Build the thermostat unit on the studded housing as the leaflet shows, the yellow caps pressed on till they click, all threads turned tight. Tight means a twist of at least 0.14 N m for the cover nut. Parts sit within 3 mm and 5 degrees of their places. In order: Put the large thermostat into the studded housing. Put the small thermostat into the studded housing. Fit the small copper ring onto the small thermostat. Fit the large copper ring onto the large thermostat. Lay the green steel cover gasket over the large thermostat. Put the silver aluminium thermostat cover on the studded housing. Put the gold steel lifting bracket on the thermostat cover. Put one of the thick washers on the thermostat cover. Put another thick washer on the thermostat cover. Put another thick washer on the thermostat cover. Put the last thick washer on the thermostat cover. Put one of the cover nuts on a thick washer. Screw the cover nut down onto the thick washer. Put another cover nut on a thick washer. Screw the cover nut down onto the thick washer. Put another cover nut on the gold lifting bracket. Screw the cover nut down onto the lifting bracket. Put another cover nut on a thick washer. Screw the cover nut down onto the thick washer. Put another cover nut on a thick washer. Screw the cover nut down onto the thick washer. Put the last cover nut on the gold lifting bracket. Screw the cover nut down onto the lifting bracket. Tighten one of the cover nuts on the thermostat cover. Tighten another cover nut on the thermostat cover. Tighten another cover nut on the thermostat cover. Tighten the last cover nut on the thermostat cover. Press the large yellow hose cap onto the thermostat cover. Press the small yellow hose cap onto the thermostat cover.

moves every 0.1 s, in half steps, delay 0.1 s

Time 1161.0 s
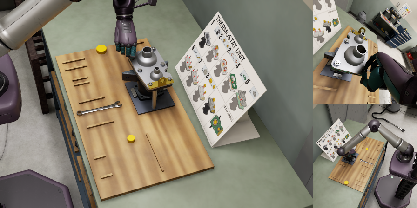C549 R490780552500600500511500401002t517534606i518558608m507544565r490541557l479541552e450679513

R499500499500540500500m500501498r499501499l500501499
R499500499500538500500
R499500499500538500500
R499500499500538500500r500502499
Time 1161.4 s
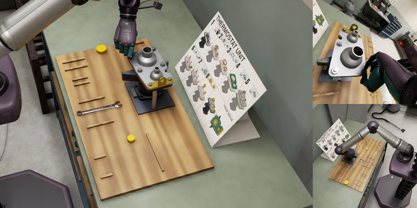C549 R490780552501600500486500401002t516534606i518558608m507545563r490542557l478542551e452684515

R499500499501540501500
R499500499501540501500
R499500499503540500500
R499500499501540499500
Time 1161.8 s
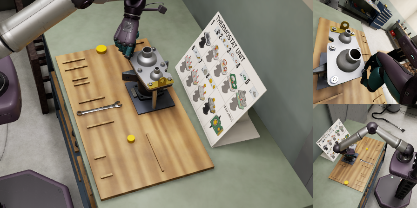C549 R490780552500600500464500407002t516535606i518558608m507545563r490543556l478542551e454687515

R499500499501540499500e509516503
R499500499500540500500
R499500499500538500500
R499500499501538501500
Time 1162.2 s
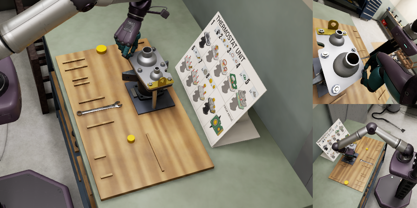C549 R490780552501600500444500417002t516534606i518558608m507545563r490543556l478542551e455689514

R499500499501530501500
R499500499500524500500
R499500499500518500500
R499500499501514499500
